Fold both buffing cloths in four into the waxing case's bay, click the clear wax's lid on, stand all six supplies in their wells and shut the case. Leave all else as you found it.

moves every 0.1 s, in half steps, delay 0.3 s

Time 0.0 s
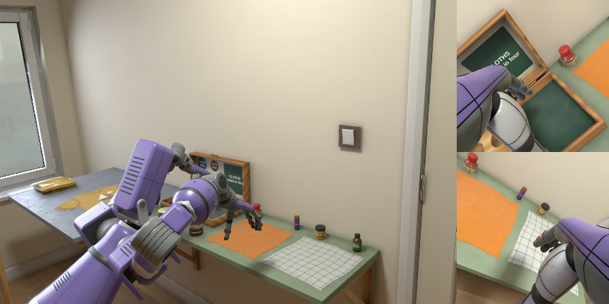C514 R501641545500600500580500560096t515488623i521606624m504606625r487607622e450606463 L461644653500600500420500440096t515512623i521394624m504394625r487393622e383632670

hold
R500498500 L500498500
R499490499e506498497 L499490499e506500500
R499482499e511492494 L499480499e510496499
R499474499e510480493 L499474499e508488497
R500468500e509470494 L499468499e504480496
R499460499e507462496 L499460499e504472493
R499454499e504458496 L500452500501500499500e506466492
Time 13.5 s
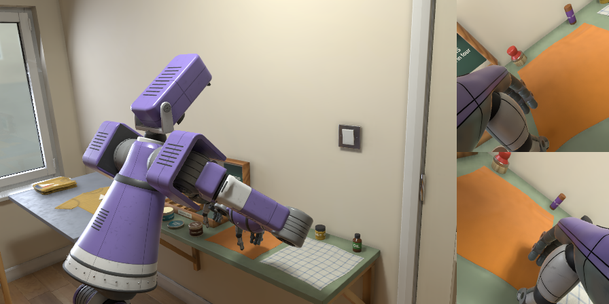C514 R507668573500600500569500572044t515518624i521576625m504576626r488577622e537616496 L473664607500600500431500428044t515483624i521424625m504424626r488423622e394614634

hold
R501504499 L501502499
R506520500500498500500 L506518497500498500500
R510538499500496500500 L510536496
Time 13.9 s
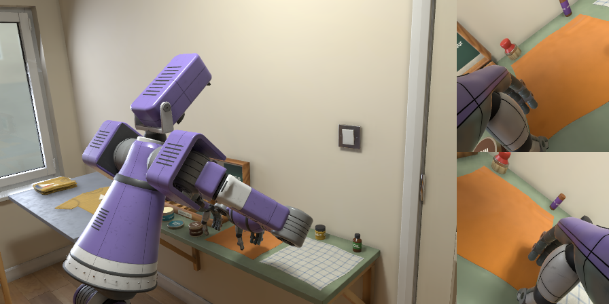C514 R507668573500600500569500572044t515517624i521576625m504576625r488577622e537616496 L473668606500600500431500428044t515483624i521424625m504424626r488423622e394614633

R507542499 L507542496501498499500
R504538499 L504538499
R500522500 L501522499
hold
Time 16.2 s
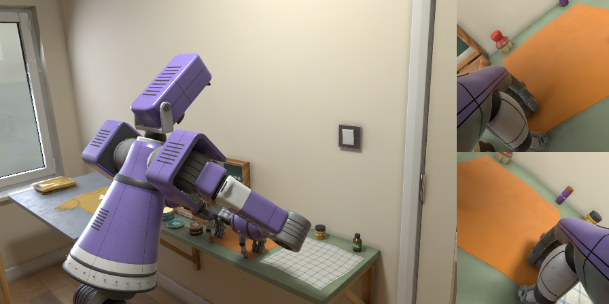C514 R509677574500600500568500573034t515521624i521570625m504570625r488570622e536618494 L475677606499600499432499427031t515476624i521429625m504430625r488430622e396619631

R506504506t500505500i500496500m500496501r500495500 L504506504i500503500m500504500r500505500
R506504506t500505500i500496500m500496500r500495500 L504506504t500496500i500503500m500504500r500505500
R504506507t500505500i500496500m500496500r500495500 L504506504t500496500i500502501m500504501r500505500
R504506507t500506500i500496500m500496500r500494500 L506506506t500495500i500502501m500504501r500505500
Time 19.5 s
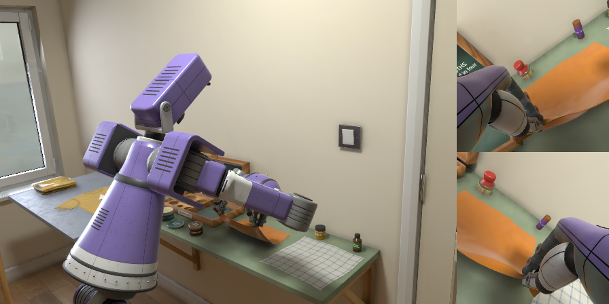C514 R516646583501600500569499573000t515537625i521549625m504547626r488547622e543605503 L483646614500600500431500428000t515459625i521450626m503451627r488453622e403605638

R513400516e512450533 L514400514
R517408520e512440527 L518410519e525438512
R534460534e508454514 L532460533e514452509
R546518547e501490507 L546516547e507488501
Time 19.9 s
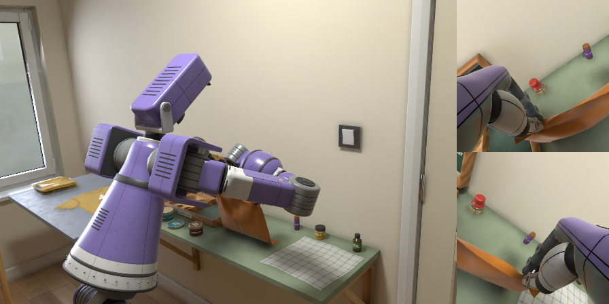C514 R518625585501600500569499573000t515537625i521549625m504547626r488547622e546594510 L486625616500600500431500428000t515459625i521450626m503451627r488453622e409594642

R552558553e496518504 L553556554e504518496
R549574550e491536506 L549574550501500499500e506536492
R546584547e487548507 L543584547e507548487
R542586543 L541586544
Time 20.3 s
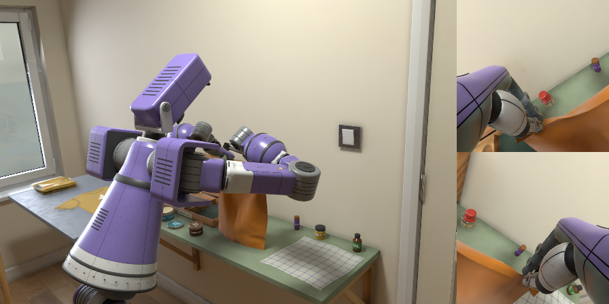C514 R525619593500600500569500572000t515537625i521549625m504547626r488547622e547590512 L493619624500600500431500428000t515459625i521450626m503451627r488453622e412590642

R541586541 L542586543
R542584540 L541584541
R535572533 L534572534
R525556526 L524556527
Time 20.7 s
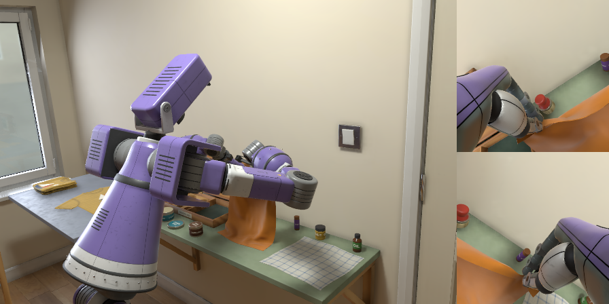C514 R535636603500600499569501572000t515537625i521549625m504547626r488547622e544599515 L502636634500600500431500428000t515459625i521450626m503451627r488453622e414599640

R514530514 L513530516
R504512504
R500502500 L500502500
hold
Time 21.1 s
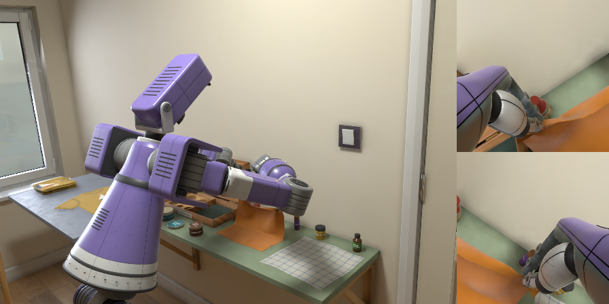C514 R542650610500600499569500572000t515537625i521549625m504547626r488547622e541604518 L509650641500600500431500428000t515459625i521450626m503451627r488453622e417603637

hold
hold
R476506479e502502484 L476506479e483500503
R452514457e502508470 L452514457e465504504
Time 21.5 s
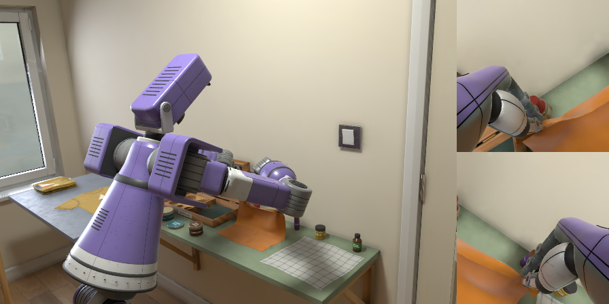C514 R542650610501600500569500573000t515537625i521549625m504547626r488547622e541604518 L509650641500600500431501428000t515459625i521450626m503451627r488453622e417604637

R437524444501502501500e500516463 L437522444
R436530446 L437530444499502501500
R438540446 L437542447
R441550448 L441550448
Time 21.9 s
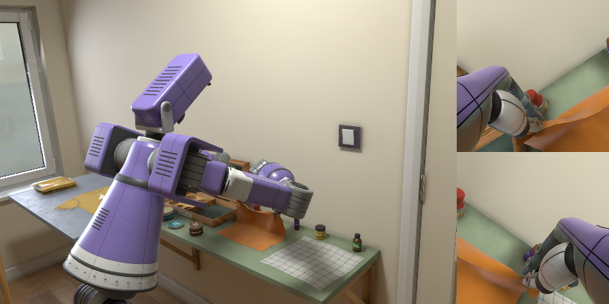C514 R535652604501600500569499572000t515537625i521549625m504547626r488547622e542605513 L503652635501600501431501428000t515459625i521450626m503451627r488453622e411605638

R447560454 L447558454
R451568458 L452566460
R465564470e485526484 L465566470e478524486
R476556479 L476558479e487518487
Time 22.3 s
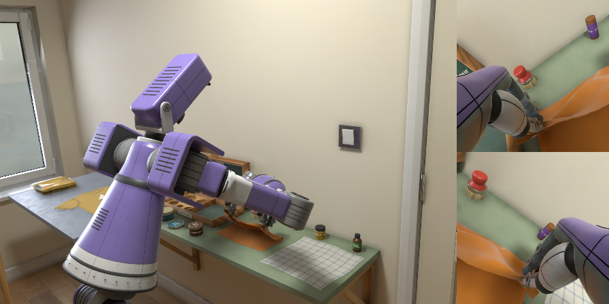C514 R522661593500600501569499572000t515537625i521549625m504547626r488547622e539613506 L490661624500600500430500428000t515459625i521450626m503451627r488453622e401611636

R489534489 L487534490
R496514496 L496512496
L500502500
hold
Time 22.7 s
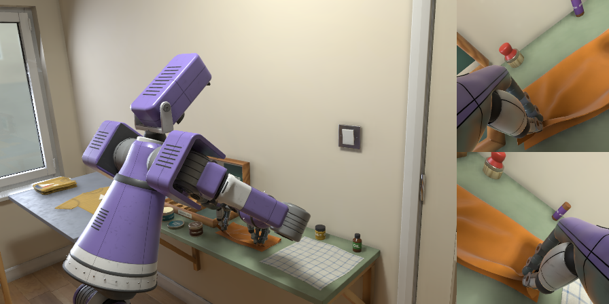C514 R516674587500600501569500572000t515537625i521549625m504547626r488547622e536617503 L483674618500600500430500428000t515459625i521450625m503450627r488453622e398615633

hold
Rt502514495i499493497m500497498r500501500 Lt501487496i500505498m501505498r500499500
Rt501504498i500503500m499507500r499508501 Lt500498498i500496500m500495499r499491501
R501498501t500489500i500519502m499520501r499518501 Lt500515500i501484502m500483500r499480502
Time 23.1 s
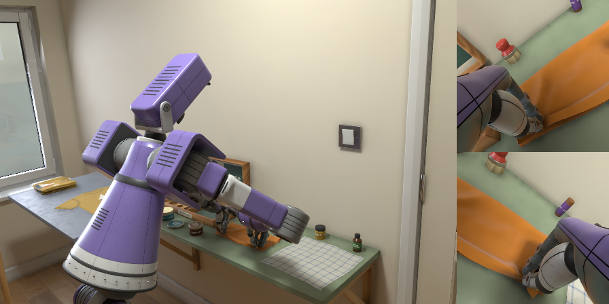C514 R515675587500600501569500572000t515537625i521549625m504547626r488547622e536617503 L483675618500600500430500428000t515459625i521450625m503450627r488453622e397615633

Rt500480500i500525501m500523501r499526500 Lt500521500i501476501m500475499r499471501
Rt500480501i500521500m501521500r501519500 Lt500521500i500477500m501479500r501480499
Rt500488500i500512499r501509499 L500498500i499485497m501489499r501490498
Ri500504499m500506499r501505499 Li499493498
hold
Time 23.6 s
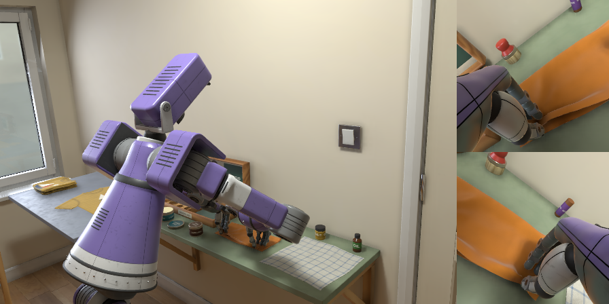C514 R516674587500600501569500572029t515525625i521569627m504568626r486569623e536617503 L483675618500600500430500428027t515474625i522434628m504431626r486429624e398615633

Lt500501500
hold
hold
hold
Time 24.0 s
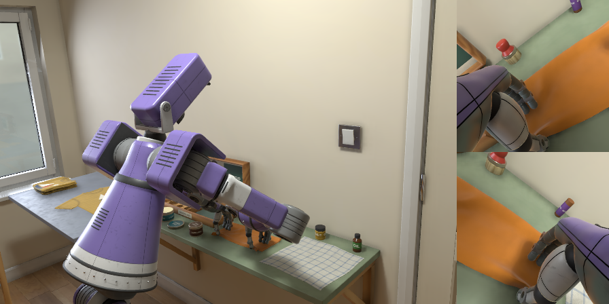C514 R516674587500600501569500572044t515517625i521576625m504576625r488576622e536617503 L483674618500600500430500428043t515482624i521424625m504424625r487424622e398615633

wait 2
R500492497 L499492499
R499466490 L497468494500502500500
R506450475 L497452491500508500500
R527458445500502500500 L504460493500520500500
R550476423 L514476495500530500500
R562490409500502500500e514444397 L520486495500536500500
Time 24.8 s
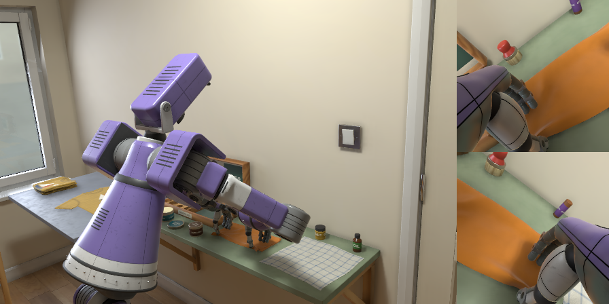C514 R516670585500600501569499572044t515517625i521576625m504576625r488577622e538615501 L483670617500600500429500429044t515483624i521424625m504424625r487424622e397613634

R563496407500502500500 L518492496500536500500
R559500412499504501500 L517496497500534500500e500478511
R559500412 L517496497500534500500e503476511
R562500412499504499500 L518498496500536500500
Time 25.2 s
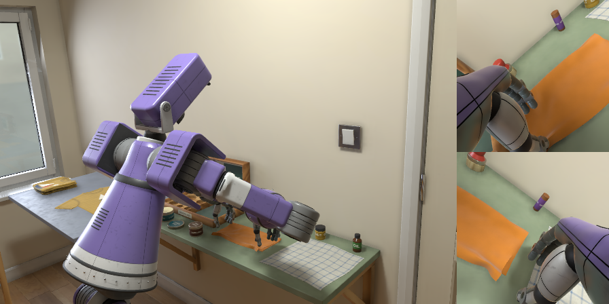C514 R526665569500600501571499571044t515517625i521576625m504576625r488577622e541604479 L485665616500600500415500447044t515483624i521424625m504424625r487424622e396609636

R563500410 L517498495499536499500
R565500409500502500500 L517498495499536499500
R563500410500502500500 L517500495500536500500
R560500410500504500500 L518500496500536500500
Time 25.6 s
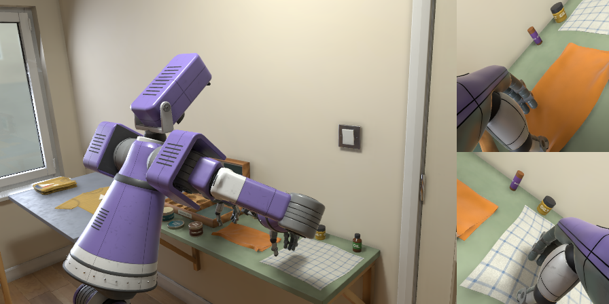C514 R539665550500600500572500569044t515517625i521576625m504576625r488577622e537590460 L489664615500600501404500470044t515483624i521424625m504424625r487424622e397605638

R559504414 L518500496500536500500
R549510430 L518500496500536500500
R532514452499502501500 L518500496500534500500
R516510476 L518500496500534500500e527476507
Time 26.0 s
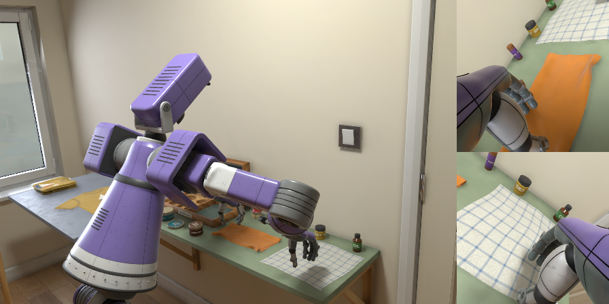C514 R553665530501600500574499568044t515517625i521576625m504576625r488577622e530577448 L493664614500600500400500497044t515483624i521424625m504424625r487424622e400601640

L517500497499536501500
R501500499 L517500497499536501500
L518500496500536500500
L517500495500536500500
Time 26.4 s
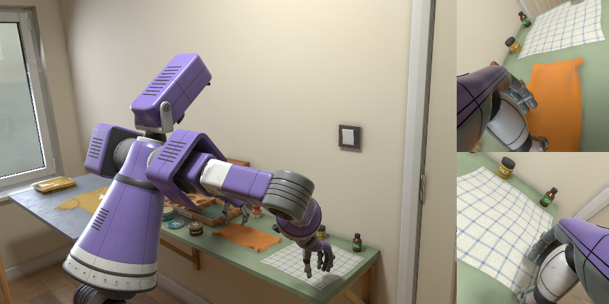C514 R559667522500600500574500567044t515517625i521576625m504576625r488577622e528574446 L497665613500600501403500523044t515483624i521424625m504424625r487424622e406597641

L517500495500536500500
L518502496500536500500
L517504497500534500500
L514506497499530499500
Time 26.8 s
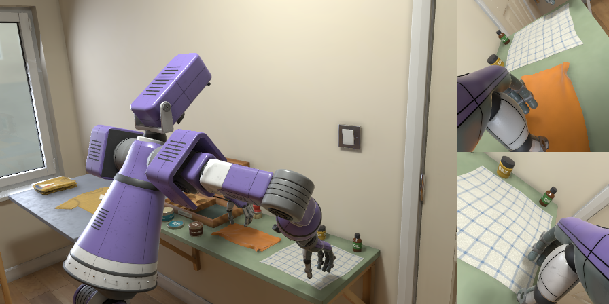C514 R559667522500600500574500567044t515517625i521576625m504576625r488577622e528574446 L501664612500600500412500548044t515483624i521424625m504424625r487424622e412595641

L510508496499522499500
hold
hold
hold
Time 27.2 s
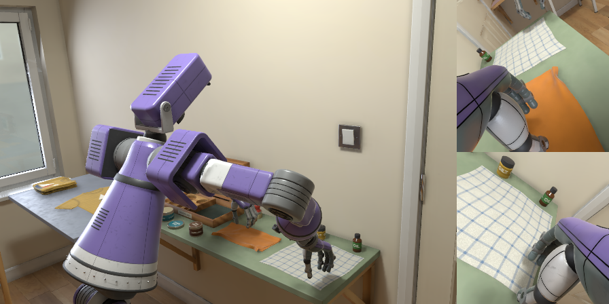C514 R559667522500600500574500567044t515517625i521576625m504576625r488577622e528574446 L504665611500600499426501567044t515483624i521424625m504424625r487424622e418598639

hold
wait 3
L496526501501500501500
L492548500e503516494
L493556499
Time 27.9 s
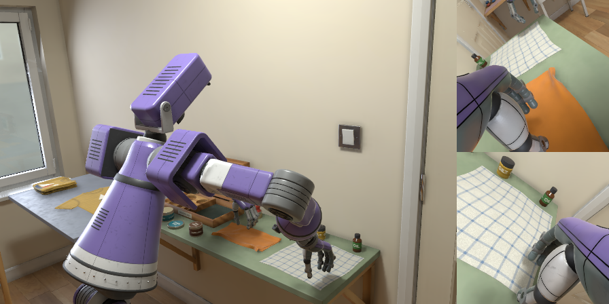C514 R559667522500600500574500567044t515517625i521576625m504576625r488577622e528574446 L504666611500600499427501569044t515483624i521424625m504424625r487424622e418598639

L499544499501502499500
L499528499
L500508500
hold
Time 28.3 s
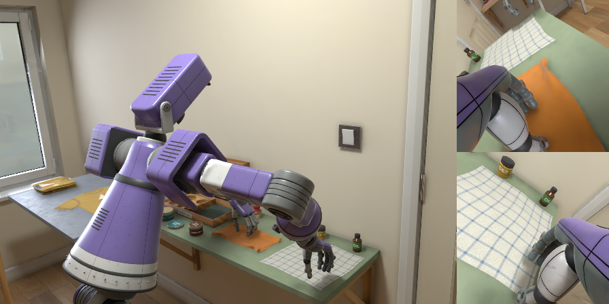C514 R559667522500600500574500567044t515517625i521576625m504576625r488577622e528574446 L503676611500600500428500569044t515483624i521424625m504424625r487424622e419603637

Lm499499500
Lt500497500i500502500m499502500r500503500
Lt500495500i500505500m500504500r500505500
Lr500505500
Lt500495500i500504500m500504500r500505500
Lt500495500i500504500m500504500r500505500
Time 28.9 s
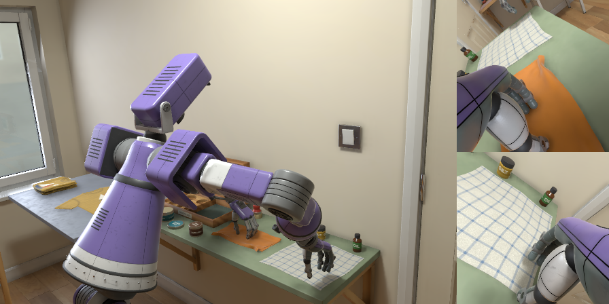C514 R559667522500600500574500567044t515517625i521576625m504576625r488577622e528574446 L503676611500600500428500569043t515482624i521424625m504425625r487425622e419603637

Li500504500m500504500r500505500
Lt500495500i500504500m500504500r500505500
Lt500495500i500505500m500504500r500505500
Lt500494500m500504500r500505500
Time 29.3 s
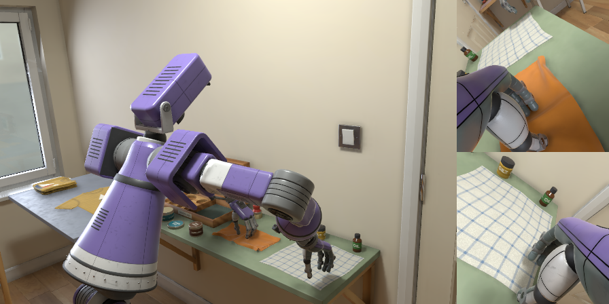C514 R559667522500600500574500567044t515517625i521576625m504576625r488577622e528574446 L503676611500600500428500569034t515478625i521429625m504430625r487432622e419603637

Lt500494500i500505500m500504500r500505500
Lt500494499i500505500m500504500r500505500
Lt500493499i500505500m500504500r500506500
Lt500494500i500505500m500505500r500506500
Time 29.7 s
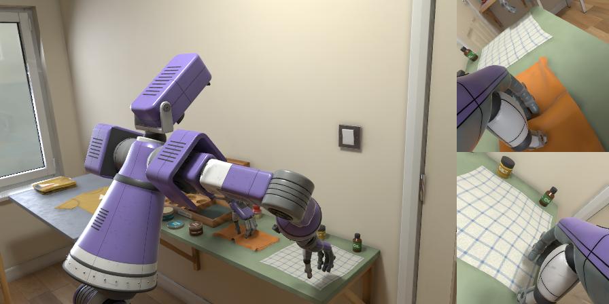C514 R559667522500600500574500567044t515517625i521576625m504576625r488577622e528574446 L503676611500600501428500569025t515474625i521434625m504435625r487438622e419603637

Li500505500m500505500r500506500
Lt500496500i500505500m500505500r500506500
Lt500494500i500506500m500505500r500506500
Lt500494500i500506500m500505500r500505499
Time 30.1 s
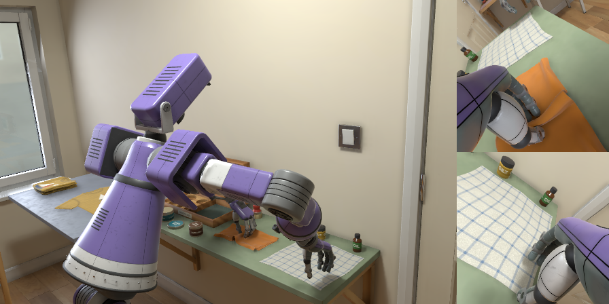C514 R559667522500600500574500567044t515517625i521576625m504576625r488577622e528574446 L504676611500600500428500569013t515468625i521439626m504440625r487445622e419603637

Lt500493500i500507500m500505500
Lt500497499i500507499m500506500
Li500508498m500506499r500501500
L499506501t500493498i500504498m500502498
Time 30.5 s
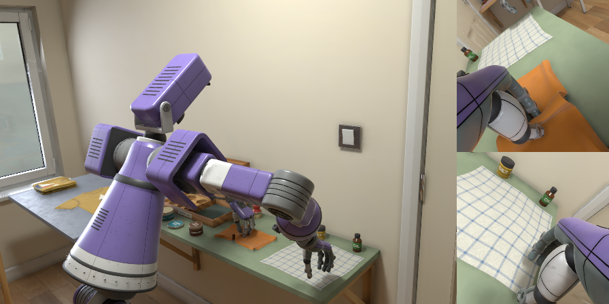C514 R559667522500600500574500567044t515517625i521576625m504576625r488577622e528574446 L503676611500600500428500569005t515466625i521445626m504445626r487452622e419603637

L499498501t501487497i500505498m500502498
L497488500t501483496i499506498m501503498
L499470501t501482495i499507497m501505498
L499452501
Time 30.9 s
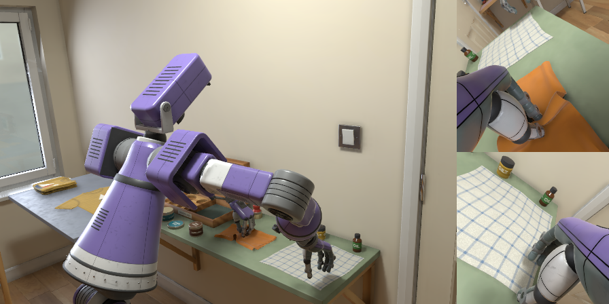C514 R559667522500600500574500567044t515517625i521576625m504576625r488577622e528574446 L504676611500600501428500569002t515466625i521450625m504447626r487453622e419603637

L500442500
L501440499e496466513
L500446500e496468510
L500458500e496476507
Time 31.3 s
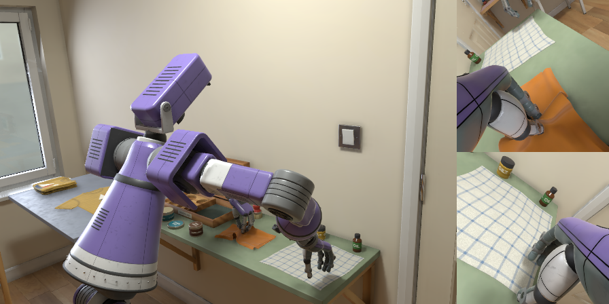C514 R559667522500600500574500567044t515517625i521576625m504576625r488577622e528574446 L503669611500600501428500569000t516462625i521448626m504447626r487453622e417599639

L500478500
L500494500
hold
hold
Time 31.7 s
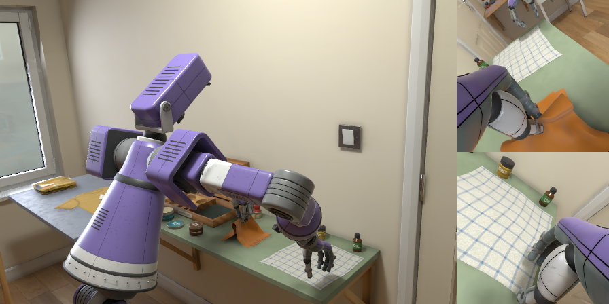C514 R559667522500600500574500567044t515517625i521576625m504576625r488577622e528574446 L503659611500600501428500569000t516462625i521448626m504446626r487453622e417594641

hold
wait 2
L487472501
L477446508
L476448535
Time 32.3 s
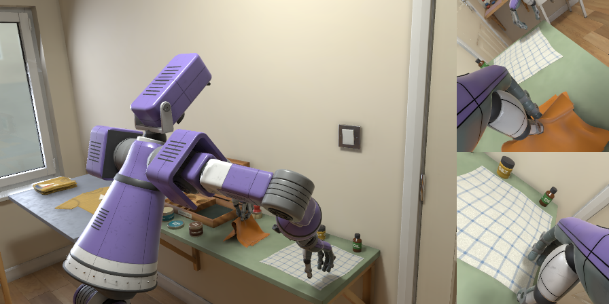C514 R559667522500600500574500567044t515517625i521576625m504576625r488577622e528574446 L503658611500600501428500569000t516462625i521448626m504446626r487453622e417594641

L480468562
L486484580
L492498586497500500500e491496503
L489506586
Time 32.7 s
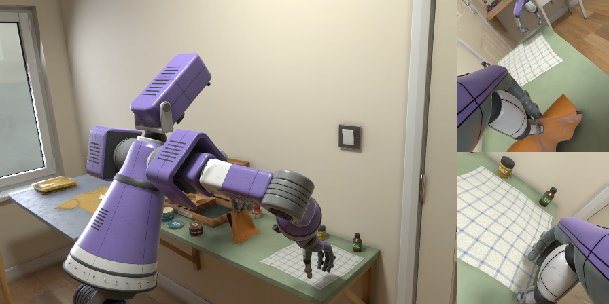C514 R559667522500600500574500567044t515517625i521576625m504576625r488577622e528574446 L499649618500600501428500569000t516462625i521447626m504446626r487453622e411589643

L483506586
L471510579
L460518576
L454524567
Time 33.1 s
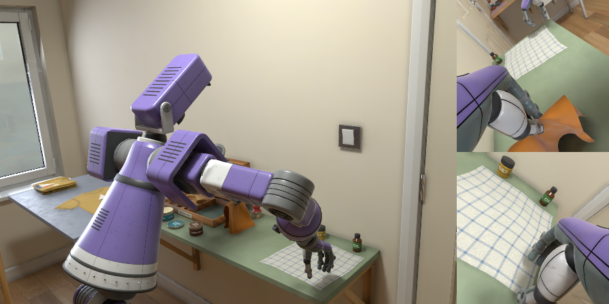C514 R559667522500600500574500567044t515517625i521576625m504576625r488577622e528574446 L496649636501600499428501569000t516462625i521447626m504446626r487453622e409590643

L448530562e477504500
L447534557
L447538555
L444538555
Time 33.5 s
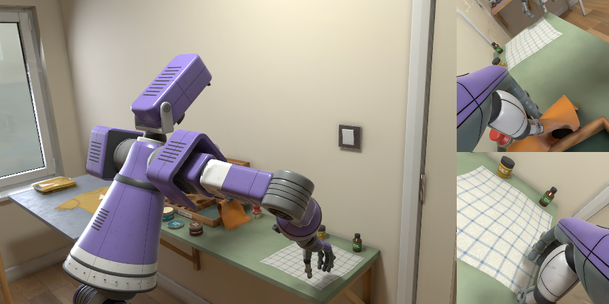C514 R559667522500600500574500567044t515517625i521576625m504576625r488577622e528574446 L486654651501600499428501569000t516462625i521447626m504446626r487453622e405591643

L447534552501498501500
L449530550
L450526546
L456528543
